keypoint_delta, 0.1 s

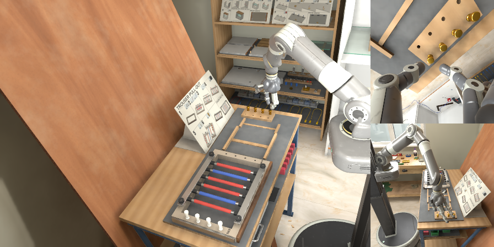R 348 1104 1675, -1 100 5, -23 -5 97, 28, tips 0 -27 176, 30 125 157, 0 25 178, -30 119 162. Base. Camera 2060, -7 58 81, 99 12 0

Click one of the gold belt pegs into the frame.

R500505499501501496499500505t500500500i500500500m500500500r500506494 B500500500
